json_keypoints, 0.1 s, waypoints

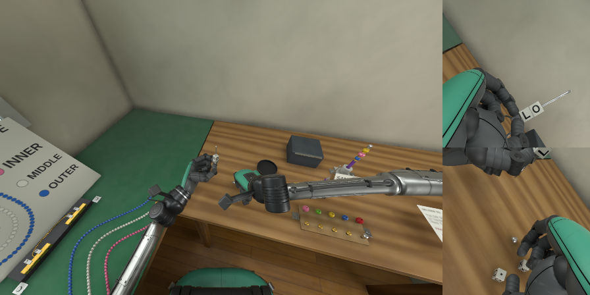R 388 -66 803, 0 2 -100, 96 27 1, 14, tips 17 27 107, 17 68 107, 6 44 74, -10 41 64, -21 38 58. L 452 12 892, 26 -95 19, -97 -26 0, 0, tips 18 -37 106, 19 -55 108, 7 -44 67, -10 -42 60, -22 -41 54. Base. Head 0 38. Camera 147 0 1281, 69 0 -72, 0 -100 0
{"right": {"points": [388.1, -67.9, 922.8, 372.1, -70.5, 802.7, 404.6, -61.5, 802.9], "thumb": [17.2, 26.7, 106.6], "index": [17.2, 67.5, 107.5], "middle": [6.2, 43.6, 73.9], "ring": [-10.0, 40.6, 63.9], "little": [-21.4, 38.3, 58.3]}, "left": {"points": [420.9, 125.8, 869.0, 441.9, 9.5, 892.0, 461.2, 14.7, 891.9], "thumb": [18.3, -36.7, 106.2], "index": [18.6, -55.5, 108.2], "middle": [6.7, -44.3, 66.7], "ring": [-10.0, -41.8, 59.7], "little": [-21.8, -40.6, 54.1]}, "base": [0.0, 0.0, 0.000], "head": [0.001, 0.663]}

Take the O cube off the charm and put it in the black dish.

{"right": {"points": [451.6, -49.7, 1054.7, 427.5, -40.7, 936.3, 459.4, -29.7, 935.4], "thumb": [17.2, 26.8, 106.6], "index": [16.6, 67.7, 108.3], "middle": [6.2, 44.0, 74.2], "ring": [-10.0, 40.6, 65.2], "little": [-21.4, 39.3, 59.3]}, "left": {"points": [420.9, 126.0, 868.7, 441.9, 9.6, 891.4, 461.2, 14.8, 891.3], "thumb": [18.8, -39.1, 105.4], "index": [18.9, -52.9, 106.7], "middle": [6.6, -44.4, 65.4], "ring": [-10.0, -41.8, 59.9], "little": [-21.5, -40.6, 54.2]}, "head": [0.015, 0.663]}
